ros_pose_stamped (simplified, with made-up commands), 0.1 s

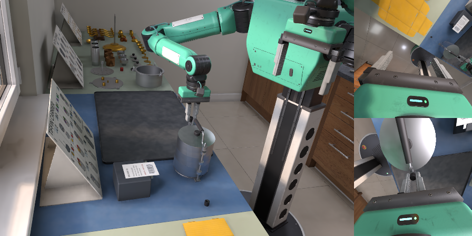R 428 -115 954, 0 0 -100, 94 -33 0, 16. L 532 332 1286, 0 -1 -100, 0 -100 1, 110. Base. Camera 1168 691 1504, -57 -68 -46, -80 60 10
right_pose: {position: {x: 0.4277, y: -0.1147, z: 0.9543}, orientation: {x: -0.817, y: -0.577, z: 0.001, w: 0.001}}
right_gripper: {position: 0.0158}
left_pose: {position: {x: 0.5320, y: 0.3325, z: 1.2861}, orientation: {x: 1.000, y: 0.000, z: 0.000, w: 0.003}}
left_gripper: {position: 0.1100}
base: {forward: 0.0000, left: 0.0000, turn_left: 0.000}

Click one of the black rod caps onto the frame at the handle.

right_pose: {position: {x: 0.4258, y: -0.1176, z: 0.9536}, orientation: {x: -0.817, y: -0.576, z: 0.003, w: -0.001}}
right_gripper: {position: 0.0004}
left_pose: {position: {x: 0.5317, y: 0.3324, z: 1.2862}, orientation: {x: 1.000, y: 0.000, z: 0.000, w: 0.003}}
